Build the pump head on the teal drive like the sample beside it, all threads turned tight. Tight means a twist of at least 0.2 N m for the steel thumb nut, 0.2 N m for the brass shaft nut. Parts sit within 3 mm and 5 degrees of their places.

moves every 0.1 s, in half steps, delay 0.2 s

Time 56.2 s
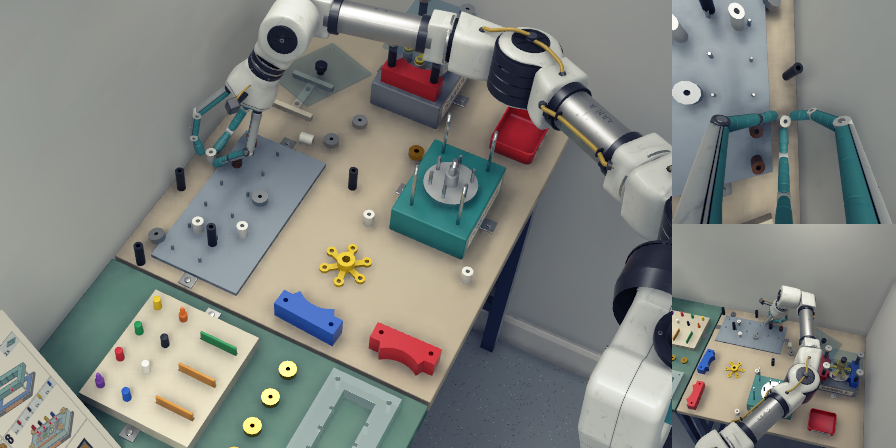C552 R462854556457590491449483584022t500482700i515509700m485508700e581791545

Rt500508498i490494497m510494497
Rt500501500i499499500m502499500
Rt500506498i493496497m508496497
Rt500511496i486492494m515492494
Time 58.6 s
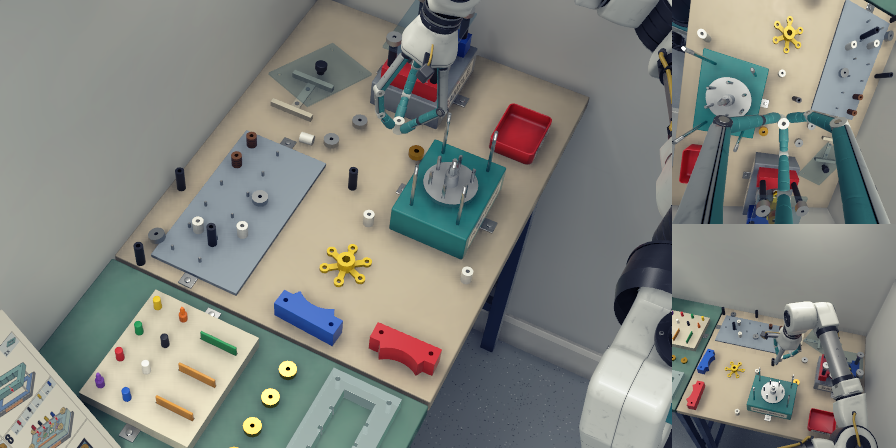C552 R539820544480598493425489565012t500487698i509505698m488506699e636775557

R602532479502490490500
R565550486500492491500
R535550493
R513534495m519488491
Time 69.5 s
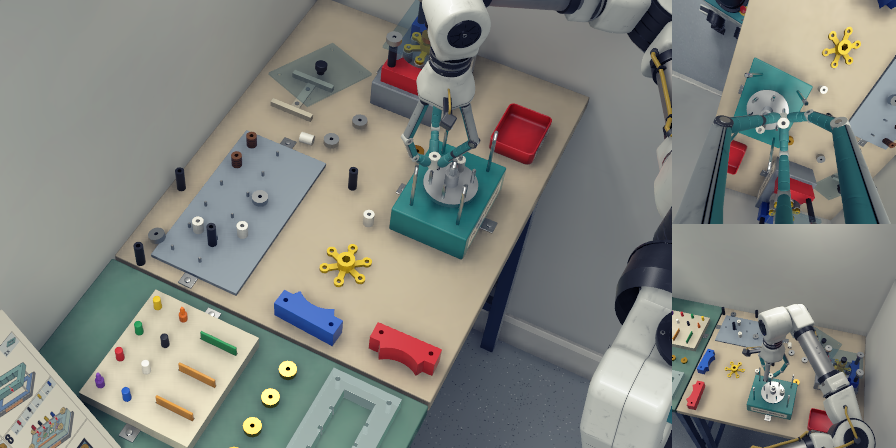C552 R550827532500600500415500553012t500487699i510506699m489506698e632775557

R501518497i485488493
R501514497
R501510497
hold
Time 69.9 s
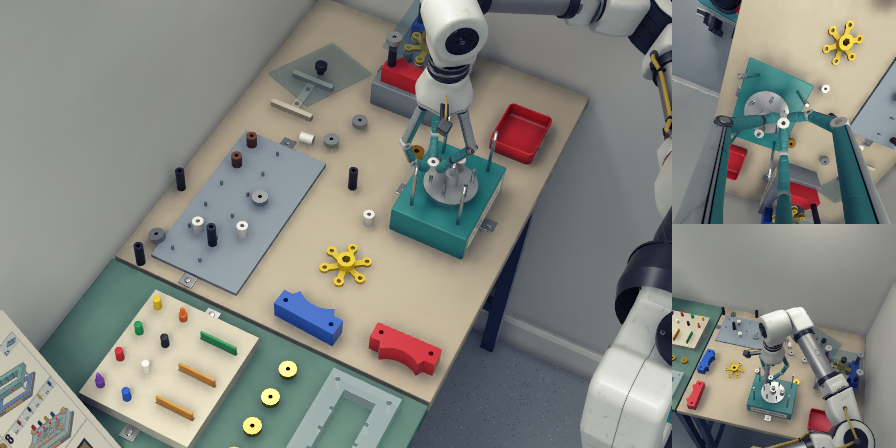C552 R550830532500600500417500557012t500487699i510506699m489506698e633776557

hold
hold
hold
R501512497
R501526497
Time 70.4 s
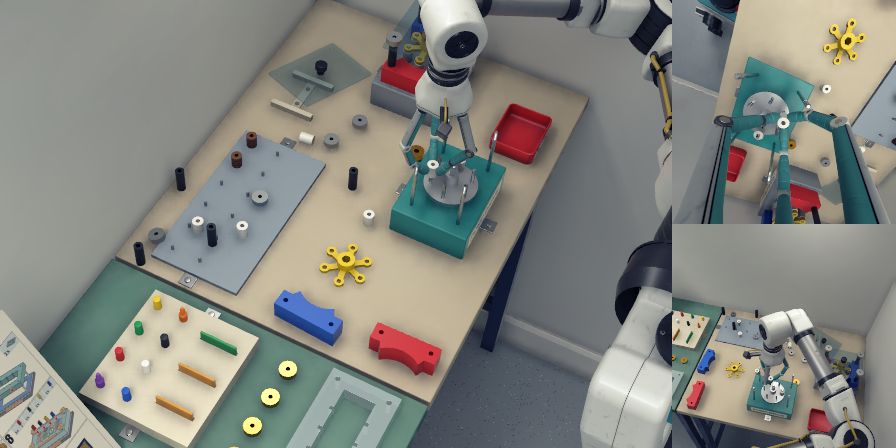C552 R550832533500600500418500557012t500487699i510505699m489506698e633777557

R501536497
R501534497
R501522497
Ri485488493m515489494
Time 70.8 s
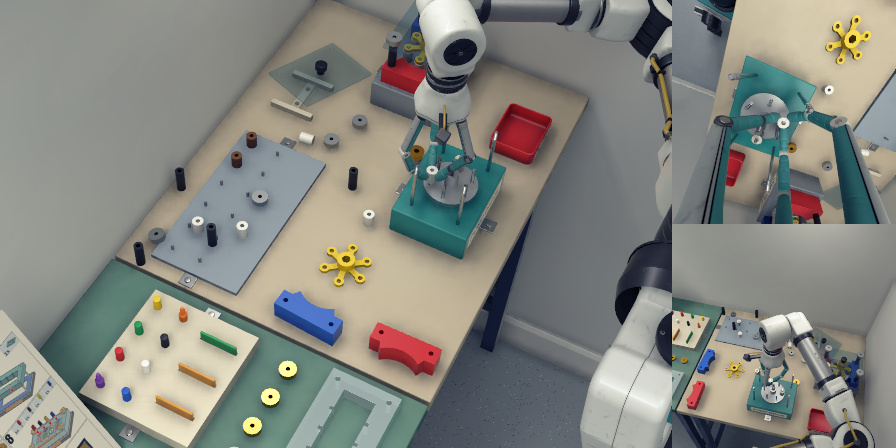C552 R550836533500600500418500557012t500487699i510505699m489506698e634778558

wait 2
Rt500507498i492494497m508494497
Rt500501500i499500500m501500500
Rt500499500i501500500m499500500
Rt500498500i501501500m499501500
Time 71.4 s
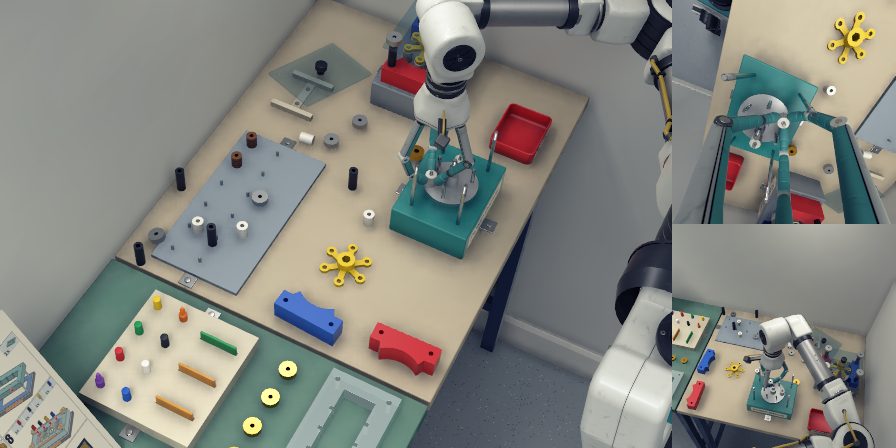C552 R550838533500600500418500557013t500487699i511506699m489507699e634779558

Rt500498500i502501500m498501500
Rt500498500i502501500m498501500
R500496496t500497500i503501500m497501500
Rt500497500i504502500m497502500
Rt500497500i503502500m497502500
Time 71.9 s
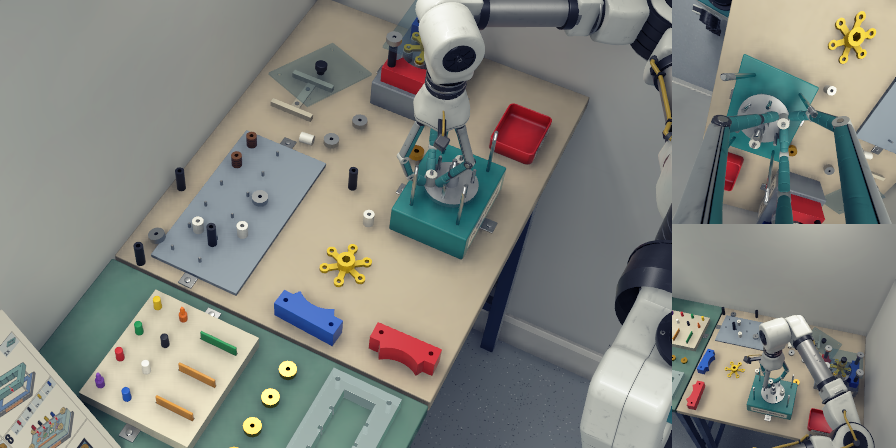C552 R550839533500600500418500557018t500484699i513507699m487508699e634779558

hold
R501488497
R501470497i501501500
R497442495500502500500e496480500
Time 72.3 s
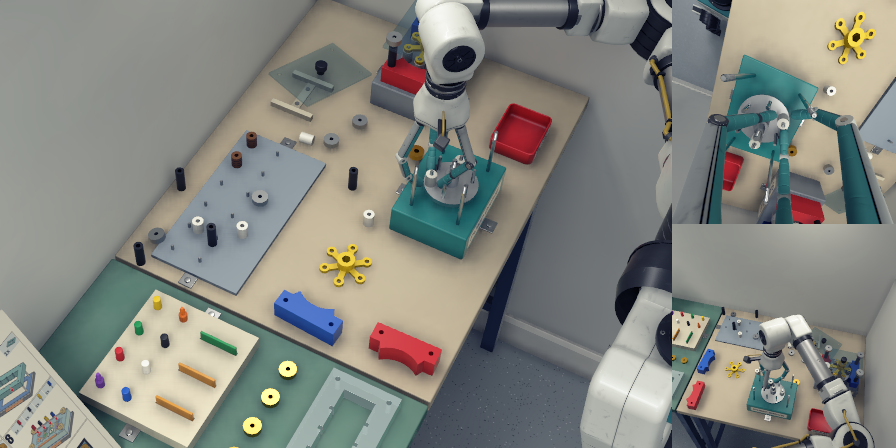C552 R550838532500600500418500557026t500480699i517509699m483510699e634779558

R489412492500504500500e484466500
R467392486500508500500
R438382477500512500500
R407408466500516500500m499500501
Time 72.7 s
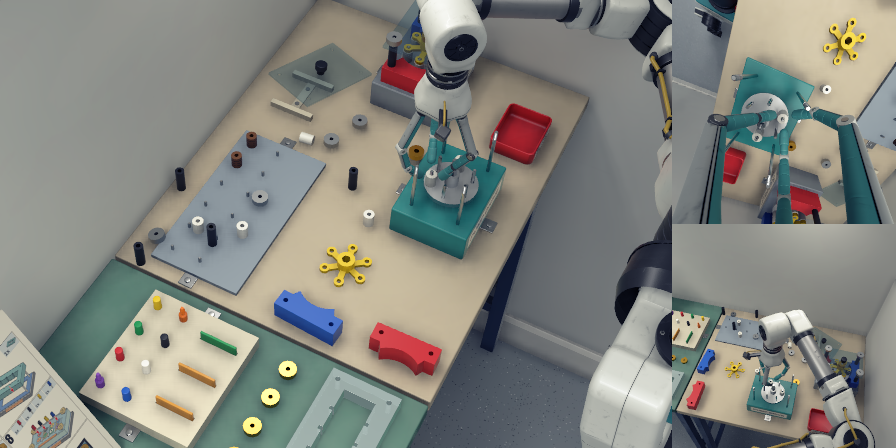C552 R550833532500600500418500557027t500480699i518510699m483510699e632776558

R384452457500518500500
R392516458502518499500
R422578469503518501500
R458618481501516502500
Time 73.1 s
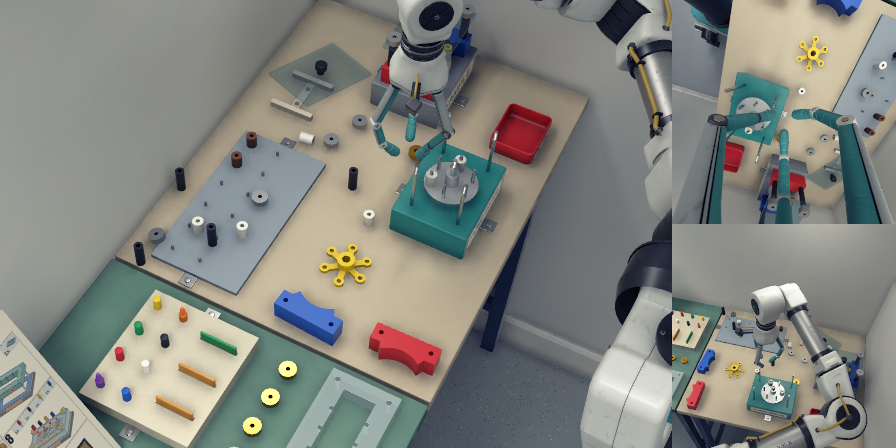C552 R537816528500600499423501563028t500480699i518510699m482510700e617769556

R485632492501514502500e506554506
R496616497499510503500e514544506
R501590497501508502500
R503558496
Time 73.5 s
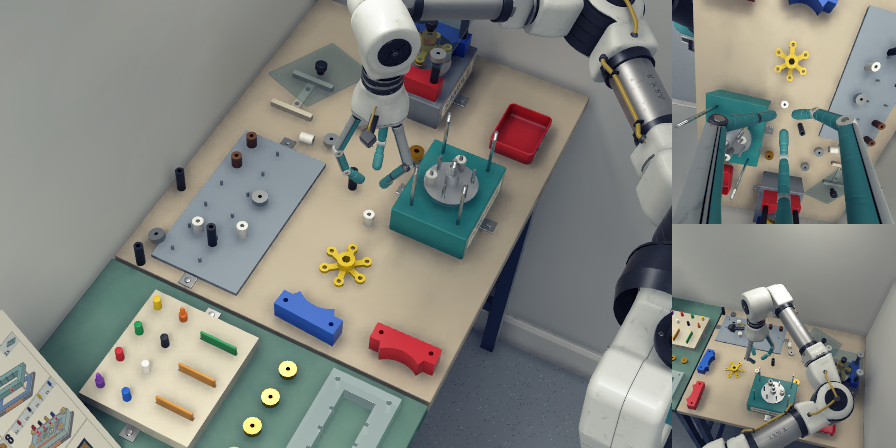C552 R527829525501600500428500570028t500480699i518510699m482510700e608775555

R503532496
hold
hold
hold
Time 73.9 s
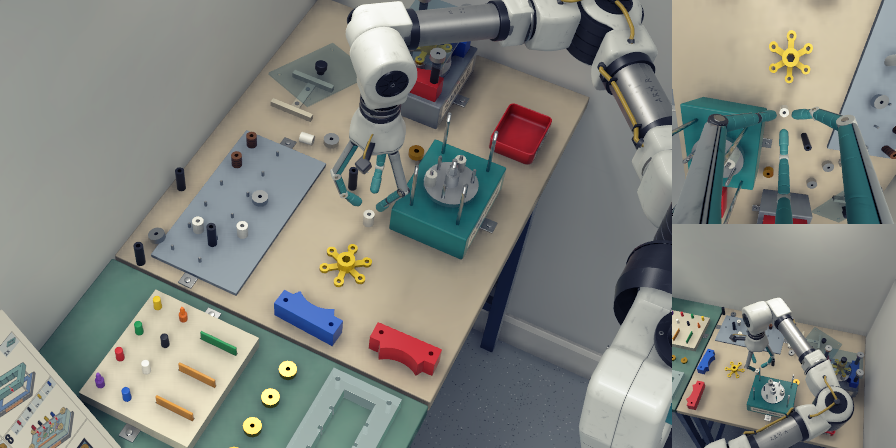C552 R526844525500600500432500573028t500480699i518510699m482510700e609779556

hold
R501516497
R501536497
R501552497
R499554498
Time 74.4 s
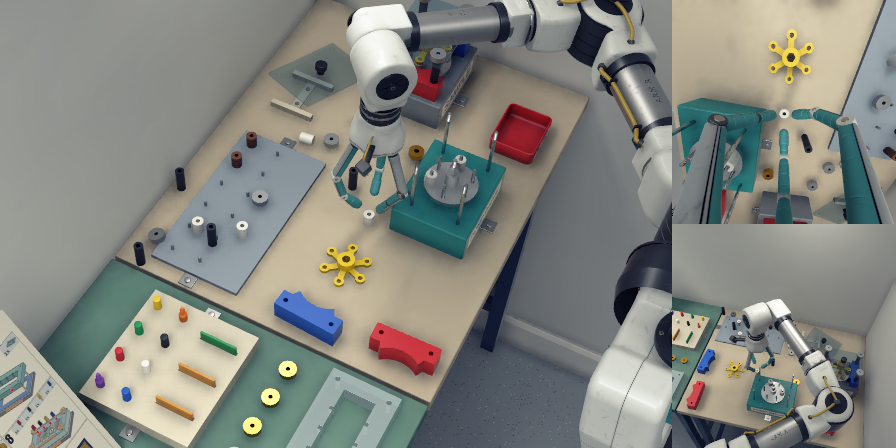C552 R526845525500600500432500573028t500480699i518510699m482510700e609779556

R501538497
R501520497
hold
hold
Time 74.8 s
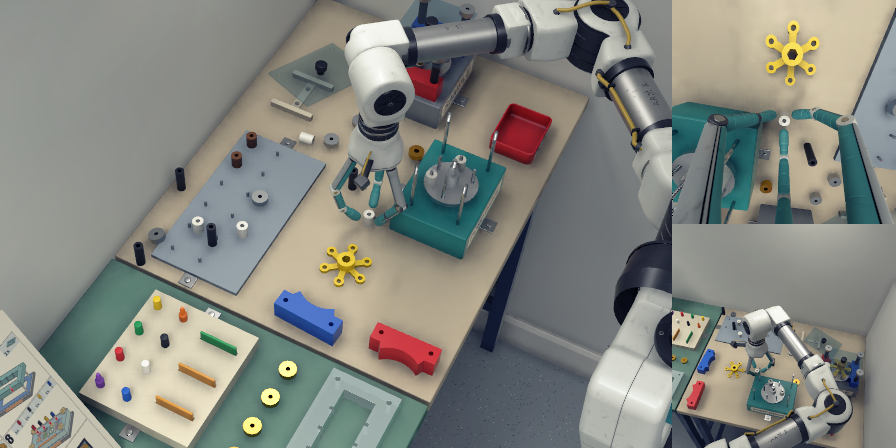C552 R526853525500600500431500573028t500480699i518510699m482510700e610783556

hold
hold
Rt500504501i496498501m505497500
hold
Rt500504500i496498500m505497499
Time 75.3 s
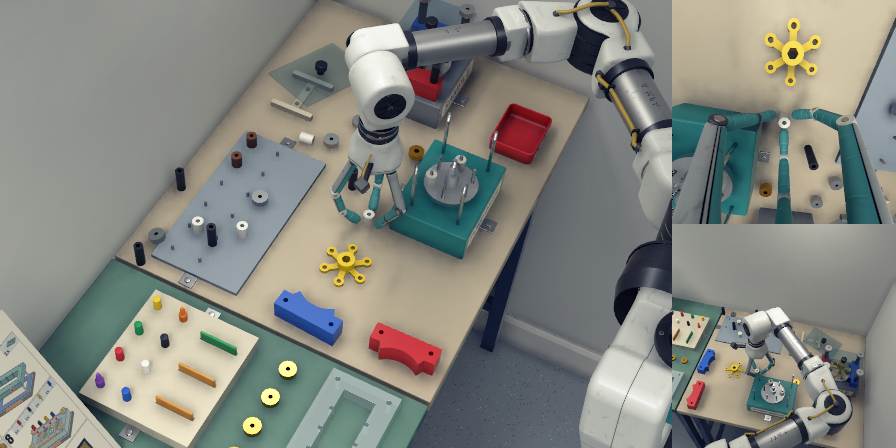C552 R526854525500600500432500573028t500480699i518510699m482510700e610783556

Rt500503499i496498499m504498499
Rt500508498i491495497m509495497
Rt500502499i497498499m502499499
R501488497t500506498i491495497m508495497
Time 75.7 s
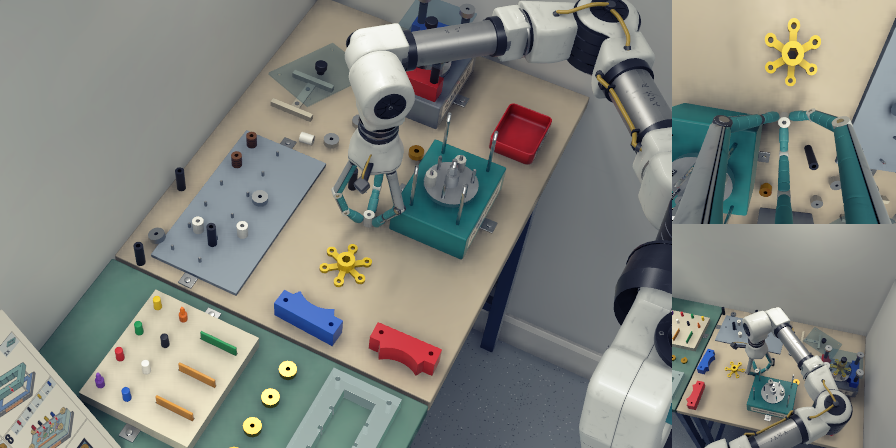C552 R527854525500600500432500573016t500486699i513507699m488507699e610783556

R501470497t500511496i484491494m515491494
R501442497500498500500t500514495i482490492m518490492
R499412498500496500500
R499382498500492500500t500512496m519490492
